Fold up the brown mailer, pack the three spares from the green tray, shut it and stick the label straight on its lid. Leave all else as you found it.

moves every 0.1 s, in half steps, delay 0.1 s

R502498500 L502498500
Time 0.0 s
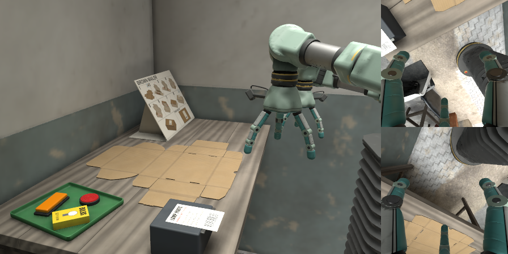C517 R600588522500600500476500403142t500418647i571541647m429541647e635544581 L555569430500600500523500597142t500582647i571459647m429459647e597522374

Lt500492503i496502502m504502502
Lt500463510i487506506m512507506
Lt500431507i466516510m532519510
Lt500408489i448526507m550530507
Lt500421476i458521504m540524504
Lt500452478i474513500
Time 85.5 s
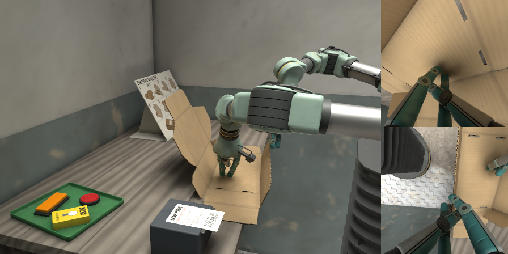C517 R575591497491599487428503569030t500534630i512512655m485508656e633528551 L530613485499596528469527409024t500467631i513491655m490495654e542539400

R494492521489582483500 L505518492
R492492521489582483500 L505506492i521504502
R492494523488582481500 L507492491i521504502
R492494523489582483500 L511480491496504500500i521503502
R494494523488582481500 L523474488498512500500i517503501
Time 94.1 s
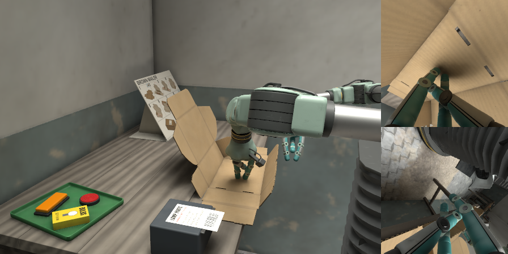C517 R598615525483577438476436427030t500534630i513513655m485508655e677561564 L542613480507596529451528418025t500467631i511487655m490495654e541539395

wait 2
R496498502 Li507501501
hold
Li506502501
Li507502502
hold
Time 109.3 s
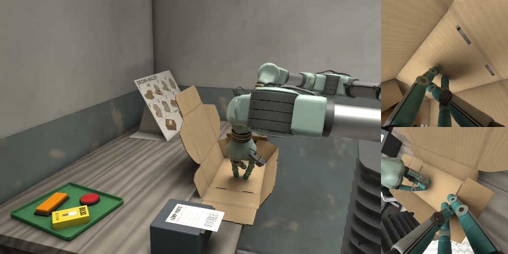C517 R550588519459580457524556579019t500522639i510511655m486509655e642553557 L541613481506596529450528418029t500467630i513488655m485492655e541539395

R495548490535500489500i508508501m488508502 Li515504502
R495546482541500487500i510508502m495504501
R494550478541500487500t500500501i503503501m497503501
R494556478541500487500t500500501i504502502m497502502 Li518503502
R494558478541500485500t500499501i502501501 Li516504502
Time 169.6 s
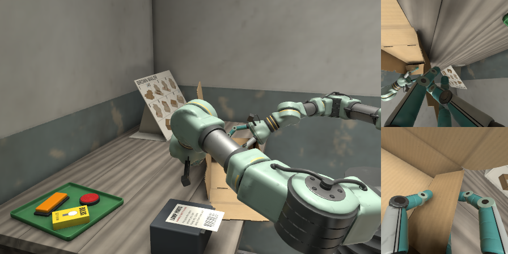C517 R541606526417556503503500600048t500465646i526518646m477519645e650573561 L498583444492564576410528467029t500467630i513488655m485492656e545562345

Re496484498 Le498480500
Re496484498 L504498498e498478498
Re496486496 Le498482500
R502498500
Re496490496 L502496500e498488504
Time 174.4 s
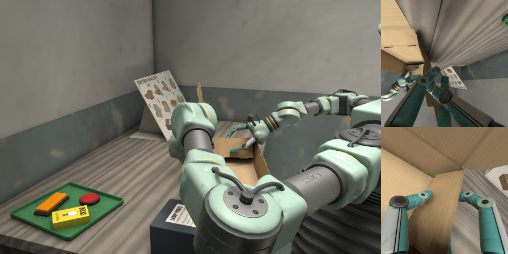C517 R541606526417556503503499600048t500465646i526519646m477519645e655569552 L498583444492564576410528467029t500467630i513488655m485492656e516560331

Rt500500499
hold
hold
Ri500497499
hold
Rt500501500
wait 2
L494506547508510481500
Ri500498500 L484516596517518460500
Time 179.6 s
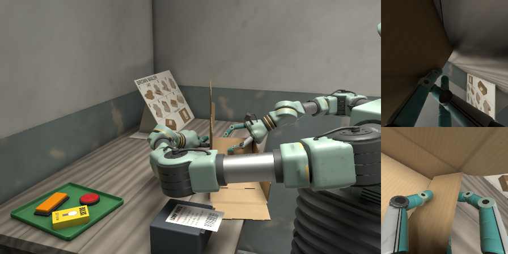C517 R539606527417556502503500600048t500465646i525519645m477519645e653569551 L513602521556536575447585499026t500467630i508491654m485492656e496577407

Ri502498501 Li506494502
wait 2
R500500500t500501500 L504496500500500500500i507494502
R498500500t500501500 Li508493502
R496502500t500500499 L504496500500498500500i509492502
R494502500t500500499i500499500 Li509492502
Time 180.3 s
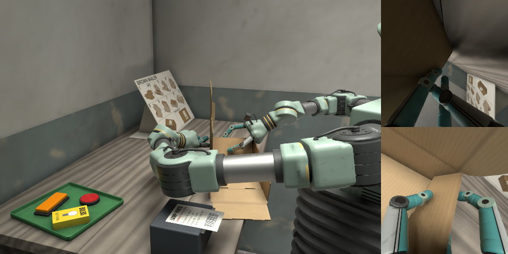C517 R539606527417556502503501600048t500465646i527518646m477519645e653569551 L513602521555536575447585499027t500467630i509490654m485492656e496577407

R494502500502498500500t500500499i500499500
R496502500t500500501 L504496500i508493502
Ri499499500
R498502500t500501501
Li507492502
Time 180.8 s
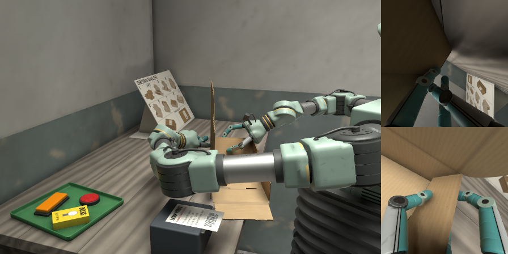C517 R538606527417556502502500600049t500464646i526518646m477519645e652569551 L512602520555536576446584498029t500467630i512489655m485492656e496577407

hold
Li506493502
Li506493502
Rt500499500i499496501m499495501 Li507493502
Li507492502
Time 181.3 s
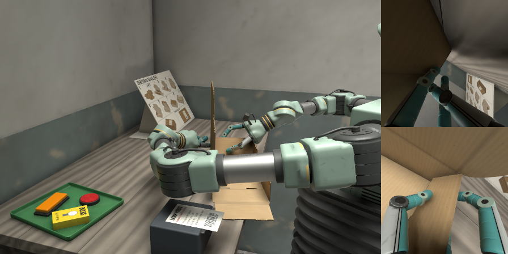C517 R537606527417556502502500600048t500464646i526518646m477519645e652569551 L512602521555536576446584498029t500467630i512488655m485492656e496577407

Ri498496501 Li508492502
R500502500i497496500m497499501 L506496500500500500500i508491502
Ri496496500
Ri496496500
Ri496496500 Li509491502
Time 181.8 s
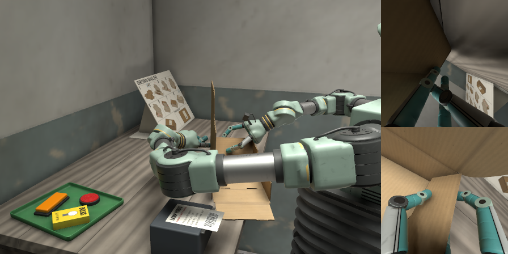C517 R537606527417556502502500600048t500463646i524516647m475516646e652569551 L512602520554536576446584498029t500467630i513488656m485492656e496576407

Ri495496499 Li508491501
Ri494495499
hold
Ri494495499 Li507492501
Rt500500501i494494499 Li506492501
Ri494494499 Li505493501
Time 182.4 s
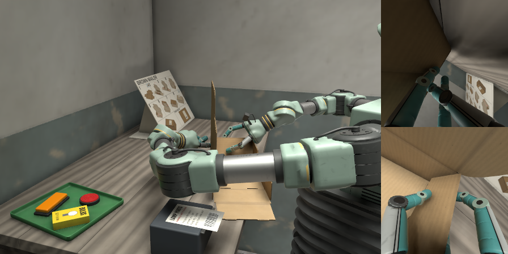C517 R537606527417556502502500600046t500463646i521514648m474515647e652569551 L512602520554536576446584498030t500467630i514487655m485492656e496576407

Ri493494499 Li507491502
Rt500500499i493494498 Li508491502
Ri492493498 Li507491502
Ri492493498 Li505493501
hold
Rt500500501i492493498 Li504493501
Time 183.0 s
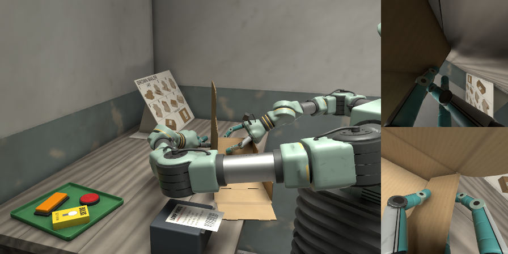C517 R537606527417556502502500600045t500461646i518513649m474515647e652569551 L512602520554536576446584498031t500467630i514487655m485492656e496576407

Ri494493498 Li504494502
Rt500509498i486489492m510494496
Rt500518495i477484485m520488491
Rt500524491i470479477m527485485
Rt500518493i477482481m519488489 Li507493501
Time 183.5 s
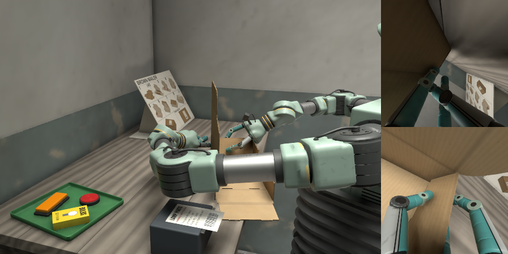C517 R537606527417556502503500600025t500469645i507509645m484510643e652569551 L512602520554536576446584498030t500467630i513486656m485492656e496576407

Rt500516494i482484487m513490493
Ri484486489m513492494 Li507494501
Rm513492493 Li505496501
Rt500513495i483485487m514491492
Rt500514495i482485486m515491491 Li505497501
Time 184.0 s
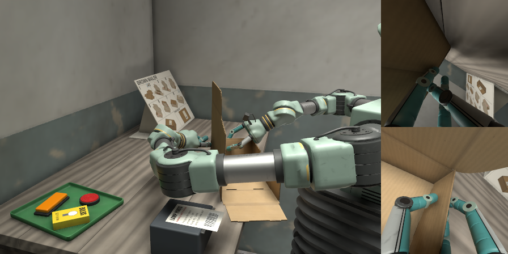C517 R538606527417556502503499600010t500477643i502504644m491506641e652569551 L512602520554536576446584498031t500467630i513486655m485492656e496576407

R500502498t500515494
R498502500i481485485
R498502502t500516493i481485485m516491490 Li504497501
hold
R500502504 Li504497501
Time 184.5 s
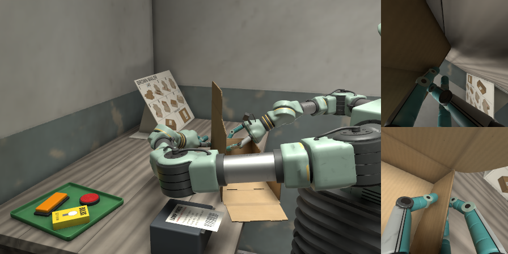C517 R537606528417556502502499600009t500477644i502503644m491505642e652569551 L512602520554536576446584498030t500467630i513487655m485492656e496576407

Li504497502
R500500504 Li504498502
Rt500518492m516491489
Li506497501
R500500502 Li507497501
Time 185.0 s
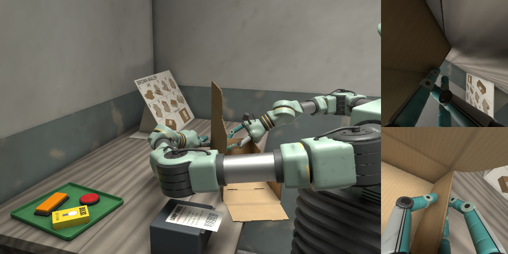C517 R537606528417556502502500600008t500476644i502502644m492504642e652569551 L512602520554536576447584498029t500467630i511488656m485492656e496576407

hold
Ri481487486
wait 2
L487496493500486502500i509496502
L472494480502474504500i510496502
L465486441502472506500i510496501
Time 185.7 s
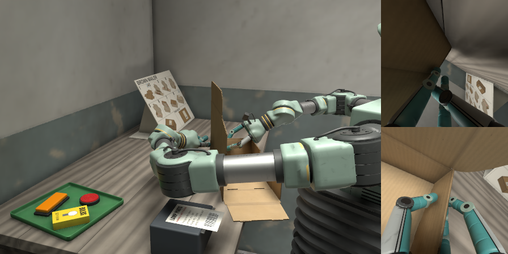C517 R537606529417556502502500600008t500476645i502502645m492504642e652568551 L512602520552536577446584497030t500467630i513487656m485492656e496576406

R502500500500500498500 L468480400502480506500i503498500
R502498500499500490500t500519491 L473472366501488508500i499500500e495466364
R500496498500500480500 L480468351499490512500i499500500
R500496498501502470500 L489460346500490518500
R498496498503500466500 L499456348498488524500
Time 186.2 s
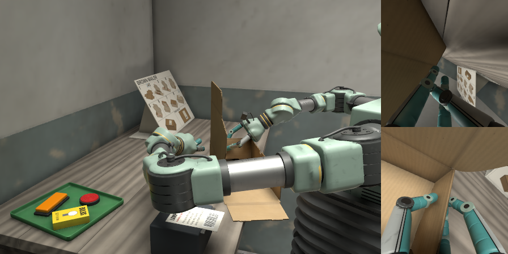C517 R537606529421561502502500600008t500476645i502502645m492504642e651566551 L505598499539538584442581490031t500467630i515487656m485492656e494571383

R498496498503500466500 L505450349494486527500
R498496500503500466500 L507446349492484529500
R500496500503502466500 L509446349486486529500
R500496500501502468500i482487486 L512448351482486530500
R500496500502500476500 L514450350476488528500
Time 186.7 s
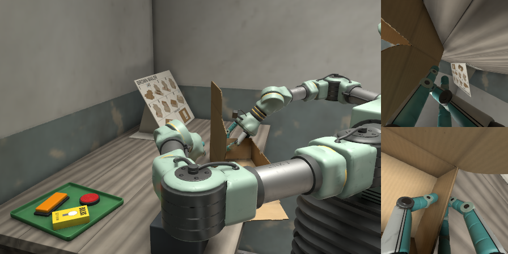C517 R537605528438578504502497600008t500477644i502502645m492504642e641553549 L505588467521548585429568480032t500467630i516486656m485492656e503561350

R502496500501500488500 L514450352472488528500
R508498499500504496500 L516450350468488529500
R516498497500510500500 L516454358466488529500
R526498496500518500500 L513466397474492520500
R532498493500524500500
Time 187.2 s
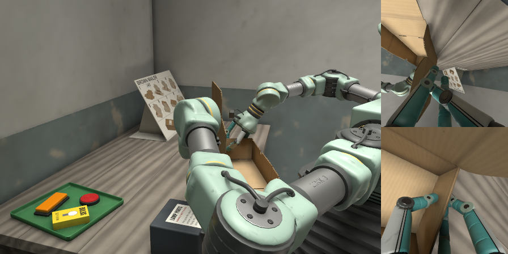C517 R538605528444583505504497600007t500477644i502503645m492504642e638549547 L506580437502566575420546461032t500467630i516486656m485492656e519560328

R538498493500530500500
R541498491500532500500
R547498490500534500500
R547498488500534500500
R543498490500532498500
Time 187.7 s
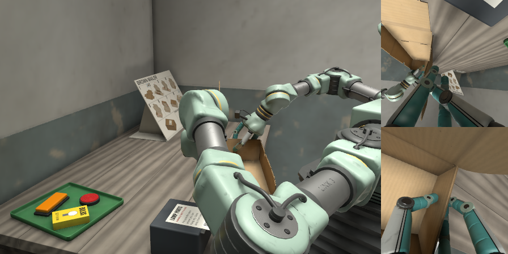C517 R546605527446582517525497597007t500478644i502503646m492504642e640547548 L507579433500569572419543459032t500467630i516486656m485492656e522560325

R536498493500526498500
R526498496500520498500
R518498497t500518491i482488487
hold
R506498498500504500500
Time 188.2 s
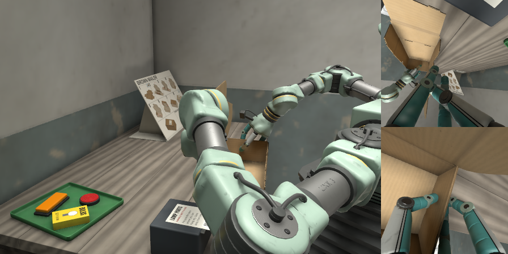C517 R551605526449583525539497592007t500478644i502503646m492504642e641544547 L507578432500569572419543459032t500467630i516486656m485492656e521560325

hold
hold
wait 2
R502500500 L502498498
Re494492499 Le500492500
Re492488501 Le504482496
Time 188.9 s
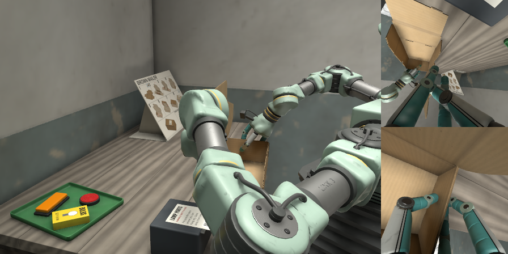C517 R552605526450582525541497591007t500478644i502503646m492505642e640544547 L507578432500570572419543459032t500467630i516486656m485492656e521560325

Re492484501 Le506470496
Rt500519490i481487486m517490488e492486503 Le507464493
R504498500e492490501 Le505466494
L504496500
hold
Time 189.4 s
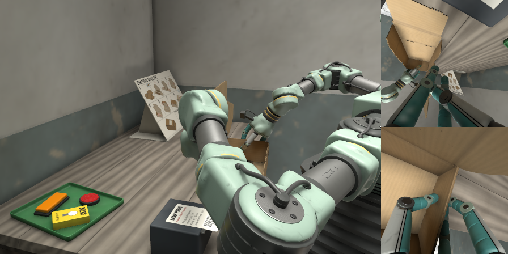C517 R552605526450582525541497591007t500478644i502503646m492504642e640541548 L507578432500569572419543459032t500467630i516486656m485492656e523555324

hold
hold
L502496502
R504498502 L502496504 B500499502
L500496506500502502500 B500499503
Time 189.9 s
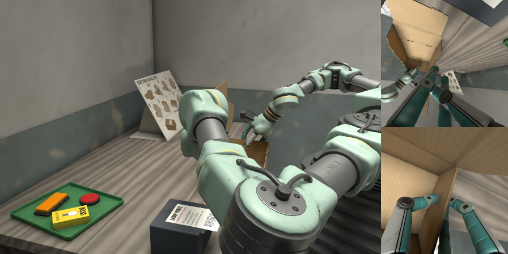C517 R552605526450582525541497591007t500478644i502503646m492504642e639541548 L507578432500570572419543459032t500467630i516486656m485492656e523554324

R506498503500502500500 L501498508 B500498505
R508498505 L499498510500504500500 B499497506
R508498505500504500500 L497498510500504500500 B499496509
R511498507500506500500 L497496514500504500500 B499495510
R513498507 L495496516500506500500 B500495512
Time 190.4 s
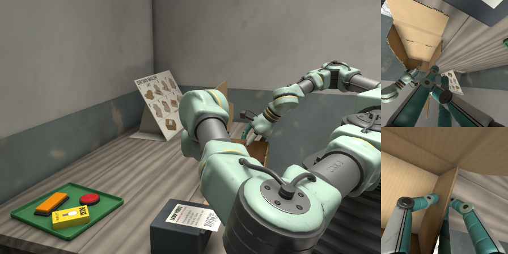C517 R552605526449582525540496592007t500478644i502503646m492504642e639541549 L507578432500569572419542459032t500467630i516486656m485492656e524554324

R513498509500506500500 L494496521500506500500 B500494513
R515498511500508500500 L492498523500508500500 B499493515
R515498513500508500500 L492498523500508500500 B499492516
R519498512500510500500 L492496525500508500500 B499492518
R519498514500510500500i481488486 L490496527500508500500 B499492519
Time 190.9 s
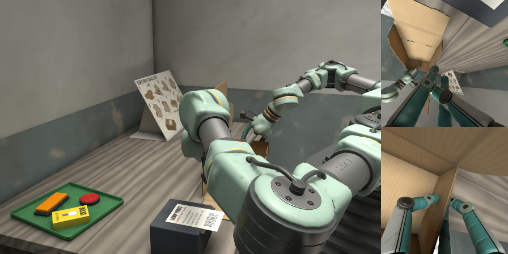C517 R552605526449582525540496592007t500478644i502503646m492504642e637540551 L507578432500569572419542459032t500467630i516486656m485492656e528553324

R519498514500510498500 L487496531500508500500 B499491520
R519498514500510498500 L487496531500510502500 B499491521
R521498516498510500500t500518491i475484478 L487496533500510502500 B499490522
R523498516498510500500 L487498535500512502500 B499490523
R523498516500512500500 L487498537500512500500 B499489524
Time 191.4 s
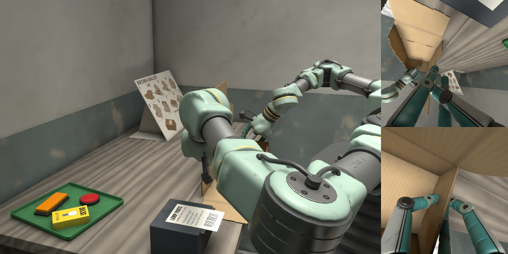C517 R551605525450583525540496592006t500478644i501502646m492504642e633540554 L507578432499570572419542458032t500467630i516486656m485492656e532552325

R526498518500512500500 L487496539500512500500 B498489525
R524498518500512500500i477485480 L485496539500512500500 B498488525
R526498520500512500500 L485496539500512500500 B499488526
R526498520500514500500i476485478 L485496539500512500500 B499488526
R526498520500514500500 L483498542500512500500e463492541 B499488527
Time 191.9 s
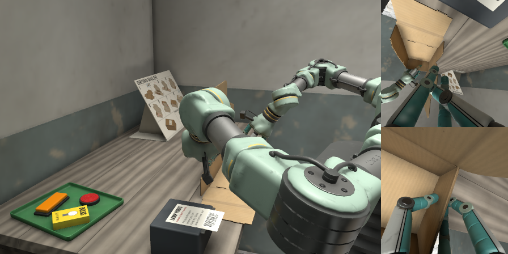C517 R551605525449583525539496592006t500478644i501502646m492504642e630540559 L507578431499570572420542458032t500467630i516486656m485492656e537551327

R526498520500514500500 L483498542500512502500e463488543 B498488527
R526498520500512500500i476485479 L483496542500512502500 B499488527
R526498520498514500500 L485496541500512502500 B499488527
R526498520498514500500 L483496542500512500500 B499488527
R526498520500514500500 L483498542500512500500 B498488527
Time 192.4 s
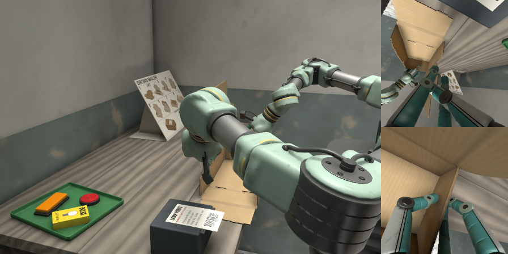C517 R551605525449583525539496592006t500478644i501502646m492503642e624539563 L507578431499570572420542458032t500467630i516486656m485492656e543549329

R526498520500512500500 L483498542500512500500 B498488526
R526498518500512500500 L485496539500512500500 B499488526
R526498518500512500500 L485496539500512500500 B499488525
R524498518500512500500 L485496539500512500500 B499489524
R524498518500512500500 L485498539500512500500 B499489524
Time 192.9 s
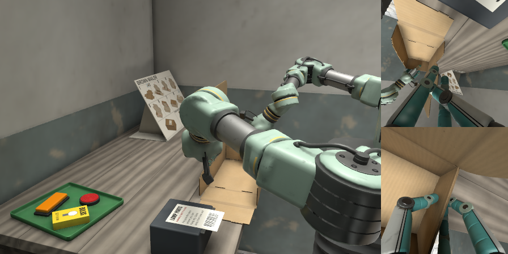C517 R551605525449582525539496592006t500478644i501502646m492503642e619538567 L507578431499570572420542458032t500467630i516486656m485492656e549549333

R524498518500512500500 L487496535500512502500 B499490523
R521498516500512500500 L487496535500510502500 B499490522
R521498516500510500500 L489496533500510502500 B499491521
R519498514498510500500 L489498531500510500500 B499491520
R519498514498508500500 L489498531500510500500 B499492519
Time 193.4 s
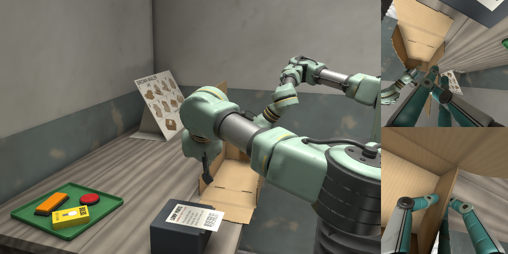C517 R551605525449582526540496592006t500478644i501502646m492503642e614538570 L507578431499570572420542458032t500467630i516486656m485492656e554549337

R517498513500508500500 L490498529500508500500 B499492517
R517498513500508500500 L492496525500506500500 B499493516
R515498511500508500500 L494496523500506500500 B499493514
R515498511500508500500 L494496521500506500500 B499494513
R513498509 L494496519500506500500 B499495512
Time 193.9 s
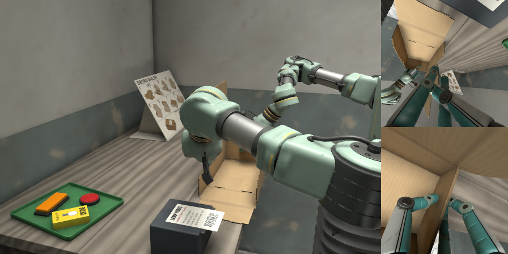C517 R551605525449582525540496592006t500478644i501502646m492503642e610537572 L507578432499570572420542458032t500467630i516486656m485492656e557548340

R511498509500506500500 L493498517500506500500 B499496510
R509498507 L495498512 B500496508
R508498505 L497498512 B500497506
R506498505498502500500 L499496510500502502500 B500498505
B499499503
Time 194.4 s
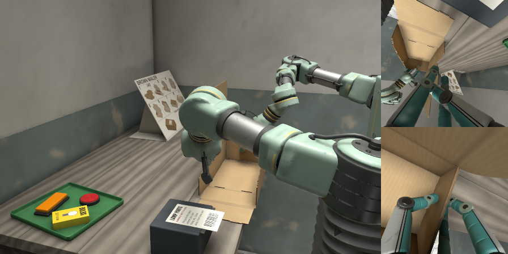C517 R552605526449582525540496592006t500478644i501501646m492503642e607537573 L507578432499570572420542458032t500467630i516486656m485492656e559548343

L502496502
R504498500
hold
hold
L502498502
hold
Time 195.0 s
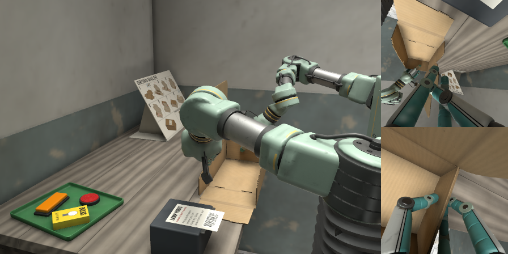C517 R552605525449582525540497592006t500478644i501501646m492503642e607537573 L507578432499569572419542458032t500467630i516486656m485492656e559548343

hold
L527518540488500497500
L553538578475498494500
L576556612463498491500
L580560620459498491500
L582560622459498491500
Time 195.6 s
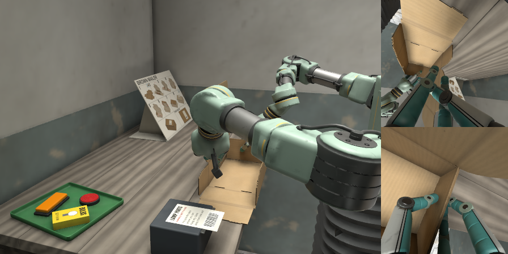C517 R552605525449582525540496592006t500478644i501501646m492503642e607537573 L515585443501578562421539452032t500467630i516486656m485492656e556547348

L584562619459498491500
L586560617459496491500
L586562617459496491500
L584562617459496491500
L578562616459496491500
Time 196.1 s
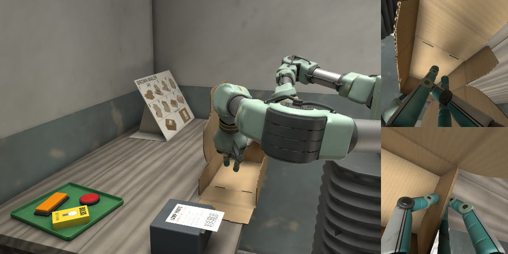C517 R552605525449582525540497592006t500478644i501501646m492503642e607537573 L531599467506593537424528441032t500467630i516486656m485492656e545542373

L558558594467498495500
L540554565478498496500
L519546533e499514558
L509540511e499520530
R498502496498498500500 L504532500500500500500
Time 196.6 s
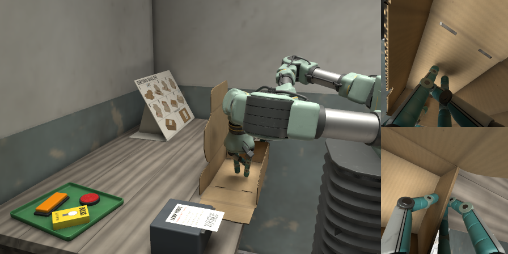C517 R552606526449582525540497592005t500478644i501501646m492503642e607537573 L541611483509598519426520435032t500467630i516486656m485492656e541542401

R496508496496494498500 L502526498
R492512495496492496500 L502520498i497501499
R490518495494492497500i477485480 Li499501499
R488522495494492497500
R486524495494492497500i476484479
